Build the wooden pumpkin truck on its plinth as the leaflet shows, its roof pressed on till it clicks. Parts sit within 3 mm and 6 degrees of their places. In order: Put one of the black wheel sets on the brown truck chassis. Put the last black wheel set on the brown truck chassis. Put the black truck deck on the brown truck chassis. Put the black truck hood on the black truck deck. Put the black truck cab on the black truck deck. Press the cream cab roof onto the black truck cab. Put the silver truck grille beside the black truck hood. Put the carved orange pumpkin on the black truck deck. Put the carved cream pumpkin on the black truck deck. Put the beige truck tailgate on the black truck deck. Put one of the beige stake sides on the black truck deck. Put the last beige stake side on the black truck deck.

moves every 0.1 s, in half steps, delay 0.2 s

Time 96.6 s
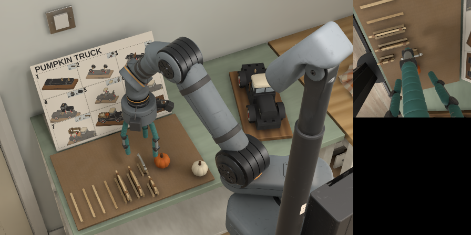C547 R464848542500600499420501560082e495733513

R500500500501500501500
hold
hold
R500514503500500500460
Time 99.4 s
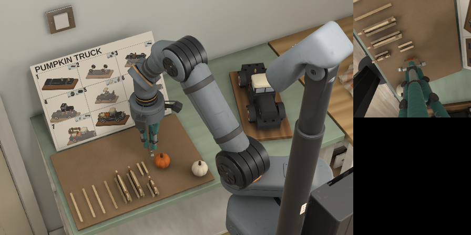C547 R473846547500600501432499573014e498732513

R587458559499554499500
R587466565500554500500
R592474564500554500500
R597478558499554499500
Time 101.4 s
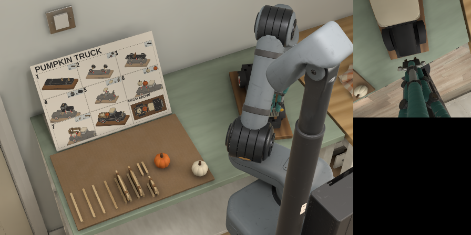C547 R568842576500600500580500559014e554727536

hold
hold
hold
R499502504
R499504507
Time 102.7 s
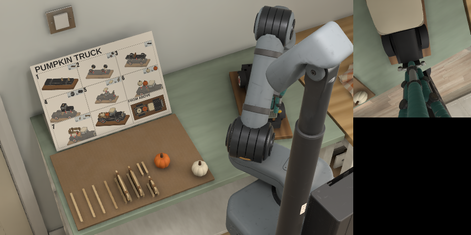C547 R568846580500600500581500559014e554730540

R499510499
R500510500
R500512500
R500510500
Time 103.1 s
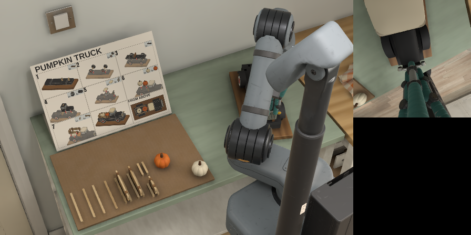C547 R567848580500600500581500559014e554732540

R500506500
hold
hold
R500500500500500500512
R500496500
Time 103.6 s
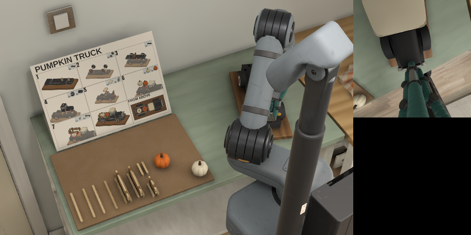C547 R568850580500600500581500559014e554733541

hold
R499496499
R499484499
R500470500
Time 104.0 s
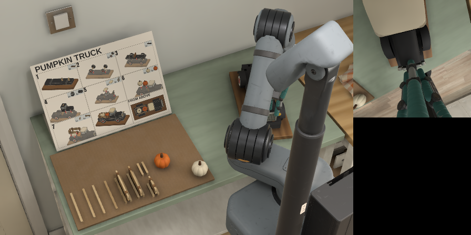C547 R568849580500600500581500559023e554733541

R500464500
R500468500
R500482500
hold
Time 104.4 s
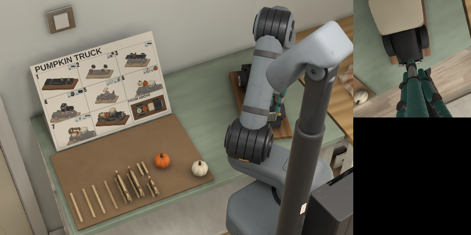C547 R567844580500600500581499559027e553730538

R500500500
hold
R497498500500500500540
R482494505500500500540
R461490512500500500540
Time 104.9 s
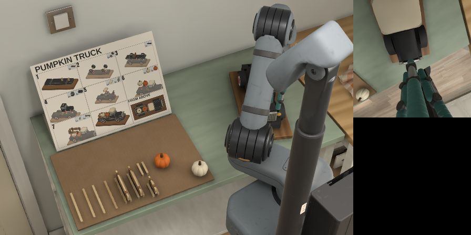C547 R567842580500600500581500559027e553728537

R437482519500500500540
R418476524500498500540
R406478520500498500533
R398482510
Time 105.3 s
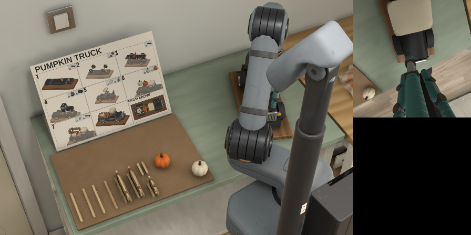C547 R562840581500600500581500559043e549728537

R397490497
R395496485
R399504472
R402512463
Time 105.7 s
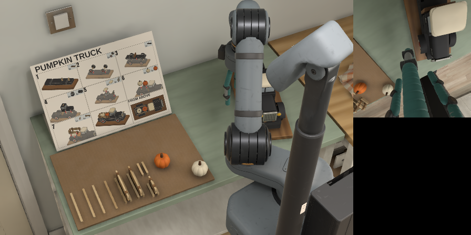C547 R538835584501600500581499559080e537728535

R403518456
R407520452
R410524449
R414528445500500503500e453512463
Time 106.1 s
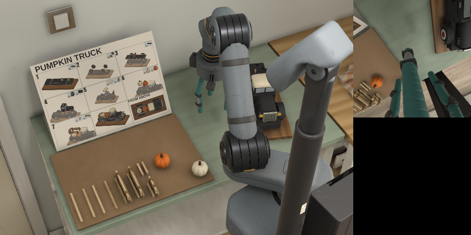C547 R517838577501600500581499559080e525728530

R418530443
R424530443
R430532443
R435534443
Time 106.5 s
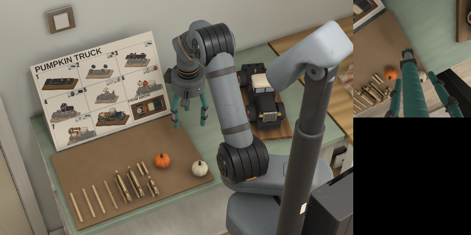C547 R501843567500600500581500559080e514731523

R440534444
R447534449
R463536464
R480536481
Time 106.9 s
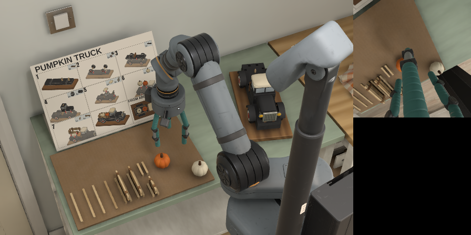C547 R486850554500600500581500559080e505734517

R494524494
R499508499
hold
hold
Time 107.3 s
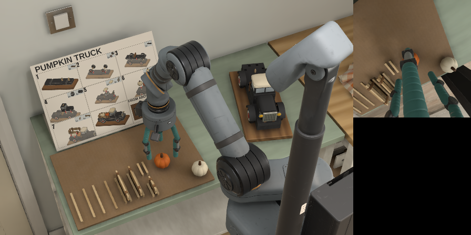C547 R479858548500600500581500559080e500738516

R500514503500500500484
R499530504
R499538501499500499500
R499538501
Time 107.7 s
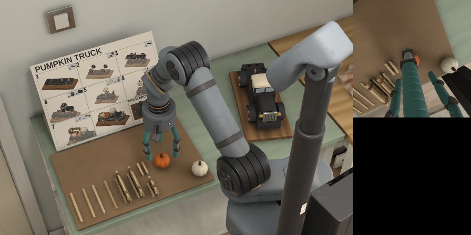C547 R479859548500600500581500559080e500739516

R499534501
R500530500
R500518500
hold
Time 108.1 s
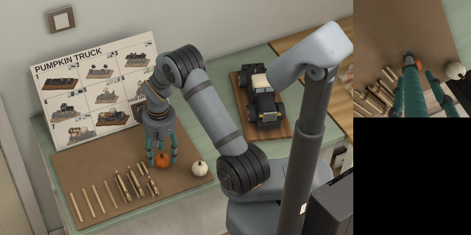C547 R479867548501600499581500559064e497745520

hold
hold
R501502499499498501471
R501506499
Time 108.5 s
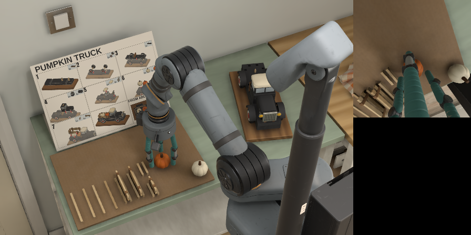C547 R479869548501600500581500559064e497746521

hold
hold
hold
R500496500
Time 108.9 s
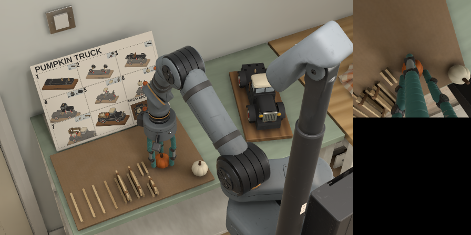C547 R479870548500600499580501560050e497747521

R500482500
R504464504
R519452518
R537446536
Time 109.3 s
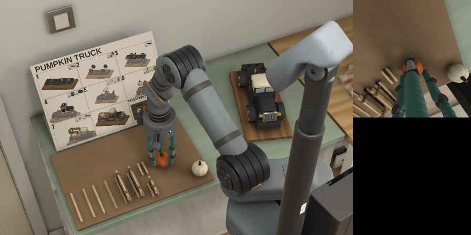C547 R479868548500600499580501560048e498745521

R555444553500500500500e547468512
R566446561
R570448565
R570450568
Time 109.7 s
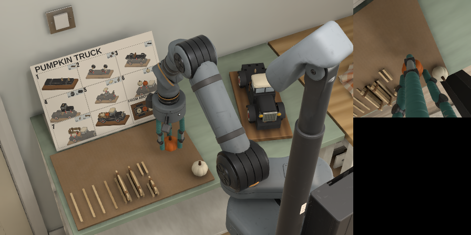C547 R488855557499600499580501560048e505738521

R572452570
R572454570
R572454570
R572458570501502499500
